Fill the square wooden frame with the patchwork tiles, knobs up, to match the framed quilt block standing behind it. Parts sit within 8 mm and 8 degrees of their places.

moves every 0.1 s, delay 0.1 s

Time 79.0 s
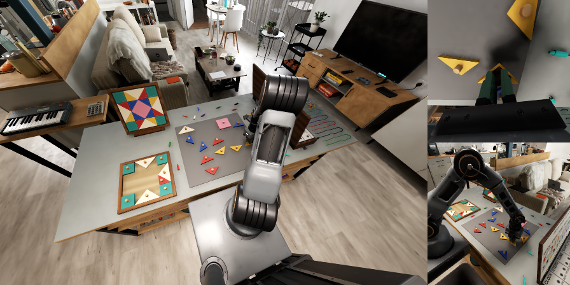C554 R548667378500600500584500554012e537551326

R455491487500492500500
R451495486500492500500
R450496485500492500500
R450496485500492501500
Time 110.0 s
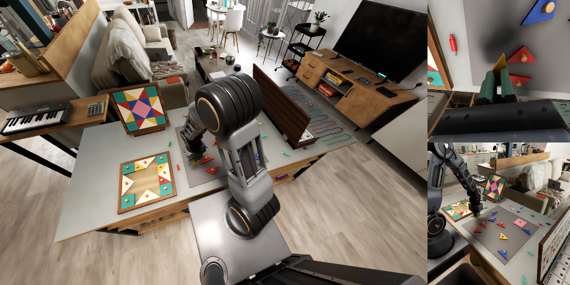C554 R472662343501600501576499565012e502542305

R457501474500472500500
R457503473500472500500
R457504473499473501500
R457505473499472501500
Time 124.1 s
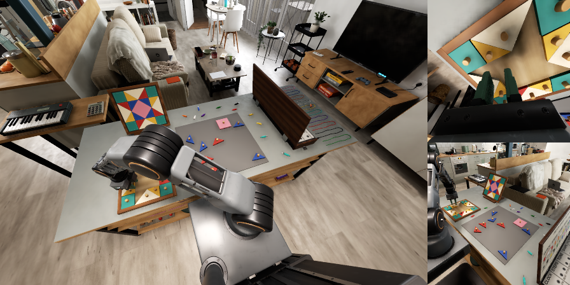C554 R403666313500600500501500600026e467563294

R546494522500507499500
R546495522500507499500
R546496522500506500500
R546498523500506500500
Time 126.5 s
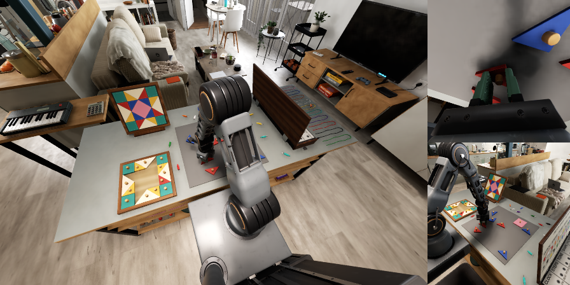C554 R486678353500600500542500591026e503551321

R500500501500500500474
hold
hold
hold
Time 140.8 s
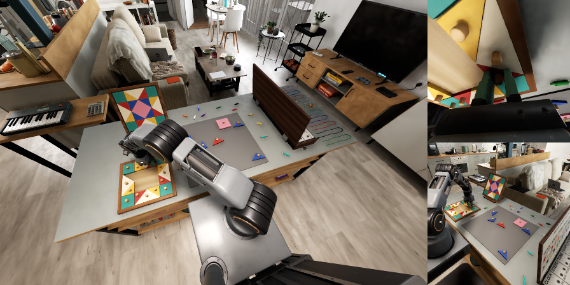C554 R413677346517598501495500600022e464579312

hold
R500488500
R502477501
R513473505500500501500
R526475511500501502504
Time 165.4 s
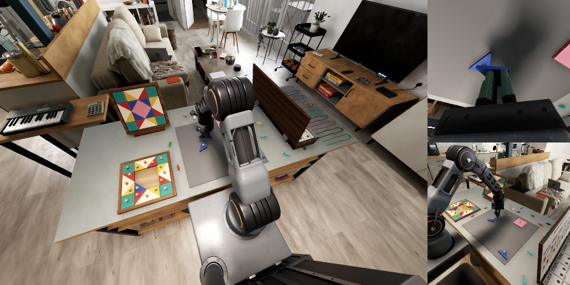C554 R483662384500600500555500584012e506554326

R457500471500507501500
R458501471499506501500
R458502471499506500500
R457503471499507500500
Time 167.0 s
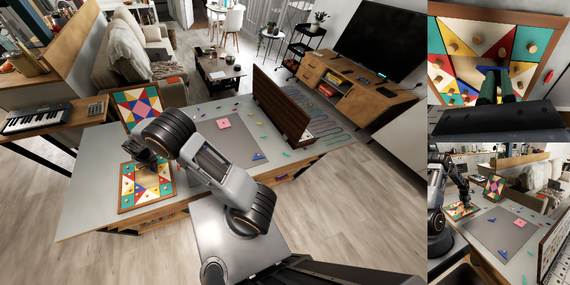C554 R415671337500600501582500557012e471565307

R501504501
hold
hold
R500504500
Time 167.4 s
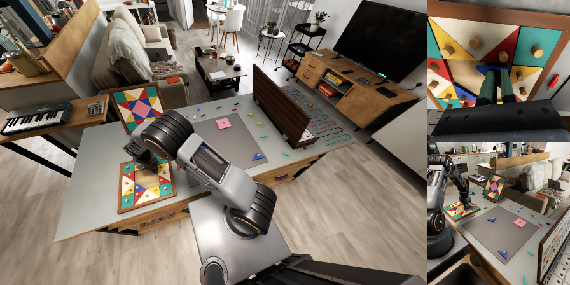C554 R415674337500600500582500557012e469566307

R500508500
R501508501
R502505502
R503503503
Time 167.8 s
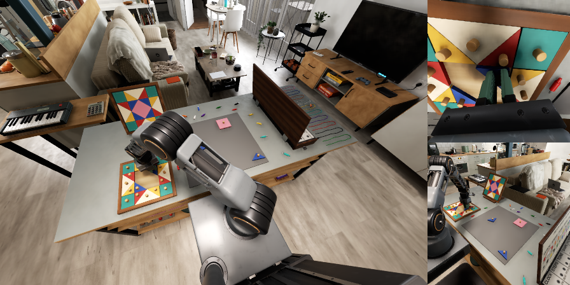C554 R415677337500600500582500557012e469568308

R503502504
hold
hold
hold
R500501500500500499510
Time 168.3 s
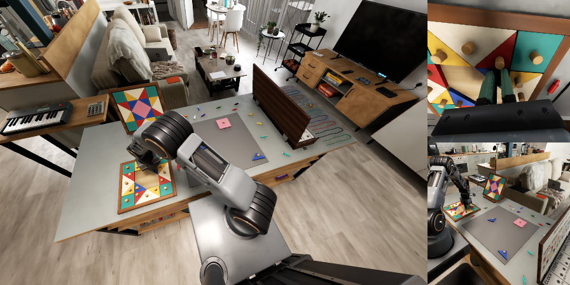C554 R416677338500600500582500557012e469568309

hold
hold
hold
hold
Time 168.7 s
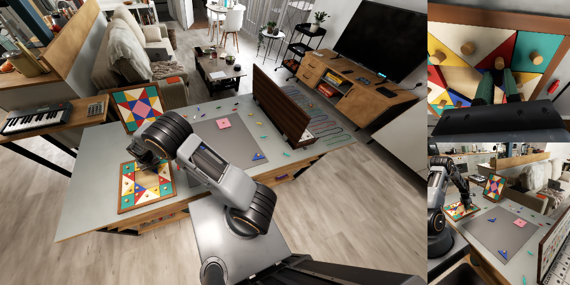C554 R416678338500600500582499557022e469568309

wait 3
R500488500
R502476501
R511472506
R522475512499500500504
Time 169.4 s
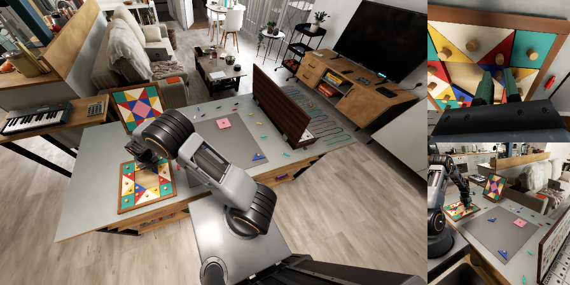C554 R416672338500600501582500557022e470565308

R532482519
R539488522500500500500
R541492523
R541494523
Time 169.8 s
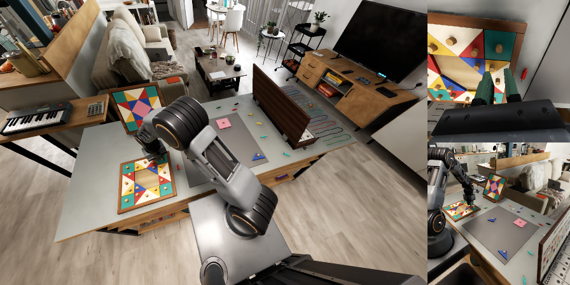C554 R431664347500600500582500557026e482555310

R541496524
R541498524
R541500524
R542502523
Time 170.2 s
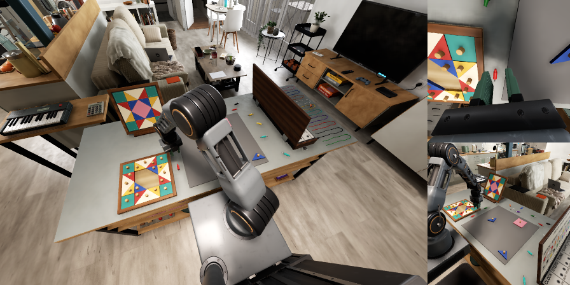C554 R447662356500600500582500557026e489552313

R541504523
R541505523
R541507523
R540510523
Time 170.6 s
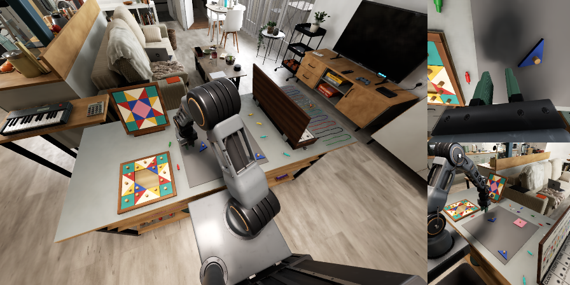C554 R468664367500600500582501557026e500552320

R534518520
R526524515
R514517508
hold
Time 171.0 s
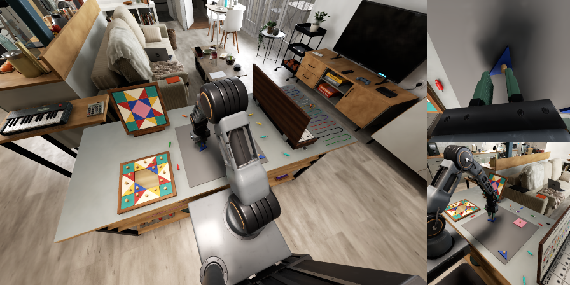C554 R481672375500600499582501557026e503556327

R500500500
hold
hold
hold
R500510500
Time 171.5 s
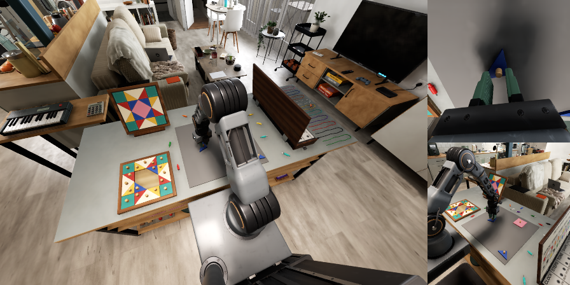C554 R481673375500600500582500557026e503556327

R501519500500500500474
R501515500
hold
hold
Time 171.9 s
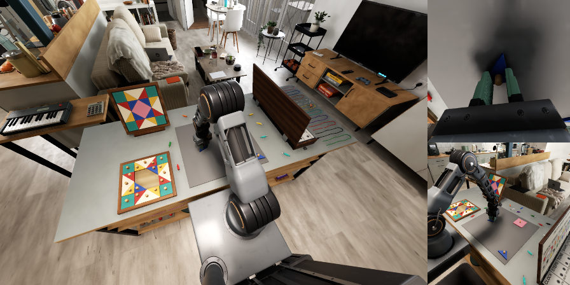C554 R482678375500600500582500557022e502559330

hold
hold
hold
hold
R500488500
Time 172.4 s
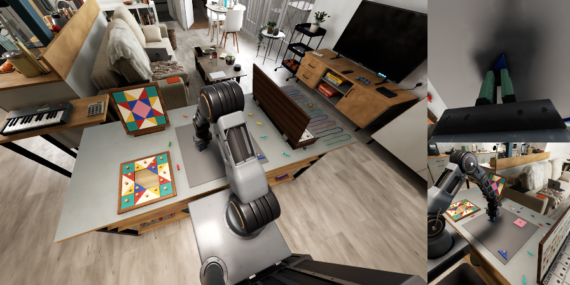C554 R481678375500600500582500557012e502559330

R498476498
R490471490500503500500
R479474482500507500500
R469480473500509500500
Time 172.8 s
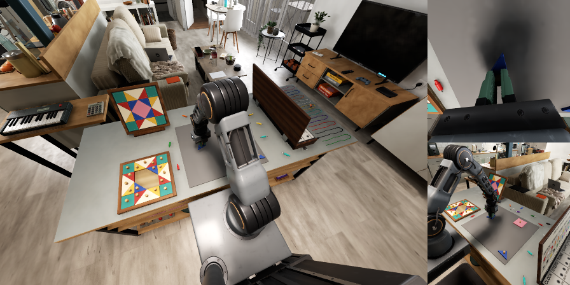C554 R477667371500600500585500553012e502552322

R463488466500510500500
R461493464500510500500
R460494464499510500500
R460496464499510501500
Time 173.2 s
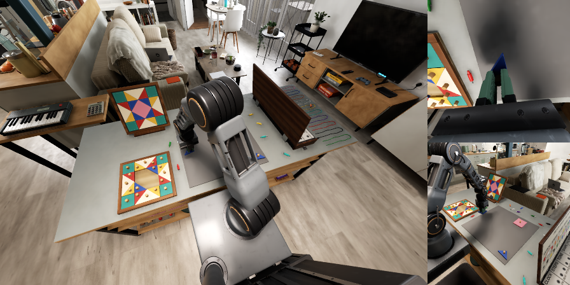C554 R460663356501600500592499539012e496549313

R460498464500510501500
R461500464500510501500
R461502464499511500500
R461504464499511500500
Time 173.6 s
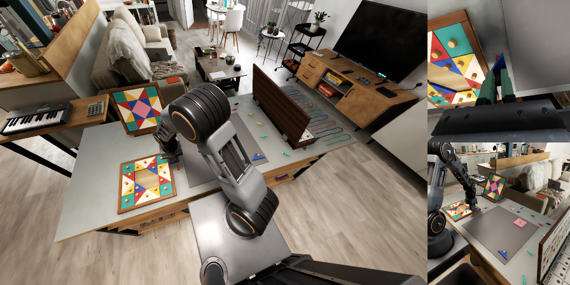C554 R445662342500600501597500526012e490549307

R460506464499510501500
R460507464500510501500
R461509465500510500500
R467512470499509500500
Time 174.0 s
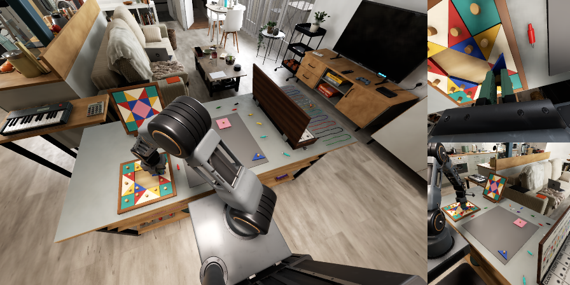C554 R428665326500600501599500510012e480552301

R475515478499508501500
R487518488500505501500
R496519496
R500512500
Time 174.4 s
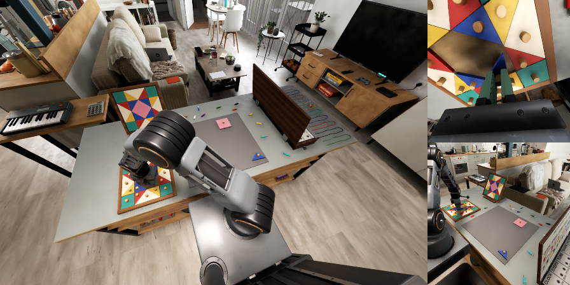C554 R419672318500600500600500501012e472558298

hold
hold
R500500501
R500501501
R500505500
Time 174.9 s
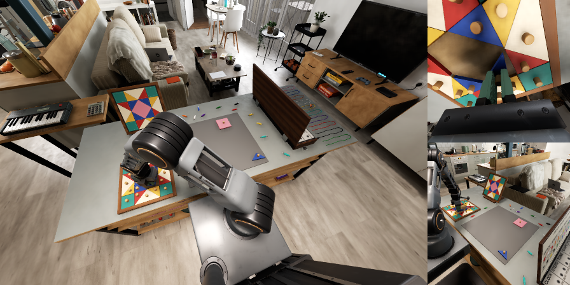C554 R419674318500600500600500501012e471560298

R500508500500501500500
R500507500500499500500
R502505500500496500500
R505503499500491500500
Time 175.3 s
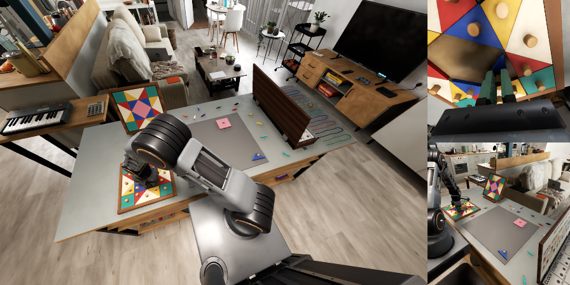C554 R419677318500600500600500502012e469562299

R507501498500487500500
R508500498500485500500
R507500499500487500500
R504500499500492500500
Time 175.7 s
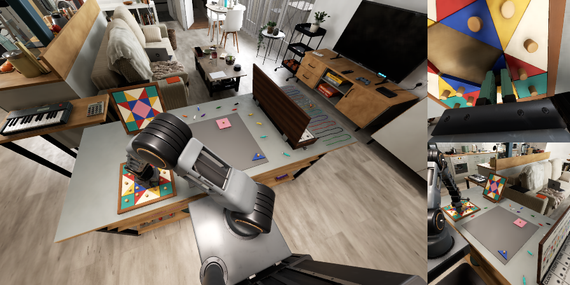C554 R422677318500600500598500519012e470561299

hold
R500500500
hold
R500500500500500500510
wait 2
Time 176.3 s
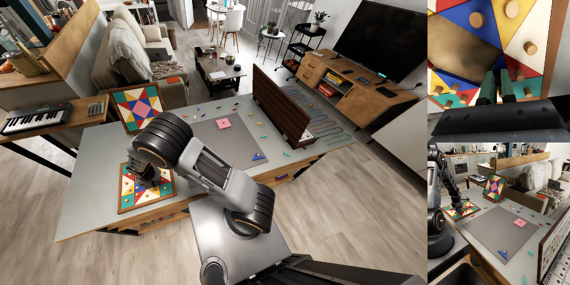C554 R423677317500600500597500526012e471560298

hold
hold
hold
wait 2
R500489500
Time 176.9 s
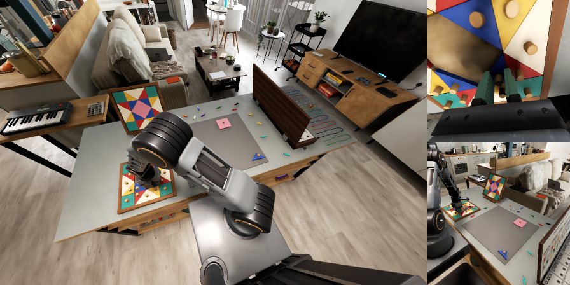C554 R423677317500600500597500526022e471560298

R502477501
R513473507500502500500
R525477515500503500504
R537485522500504500500
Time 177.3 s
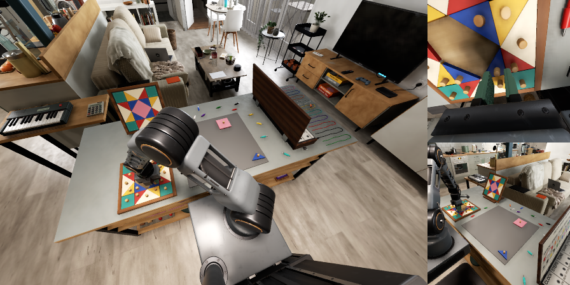C554 R426668320500600500597500524022e478553298

R545491526500504500500
R548494526500504500500
R549495525500505499500
R549496524500505499500
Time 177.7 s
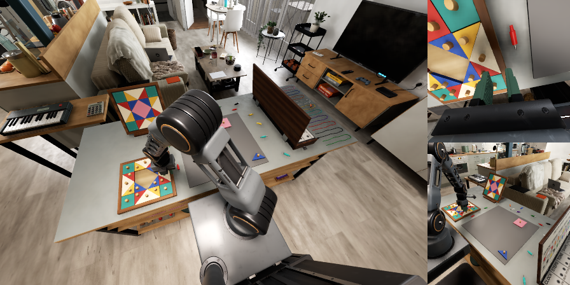C554 R446664330499600500598501518026e490546302

R550497523500504500500
R550497522500504500500
R551497521501505499500
R551498519501505499500
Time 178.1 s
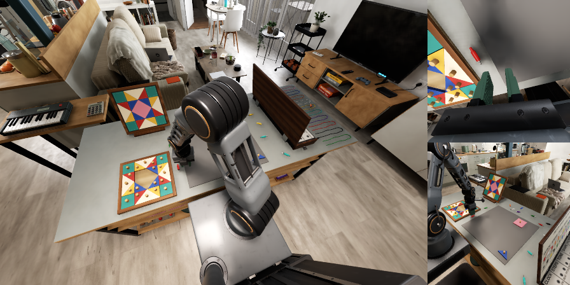C554 R465663339499600500599501512026e499543304

R551499518500504499500
R551499518500504499500
R551500517500504499500
R553501515500504499500
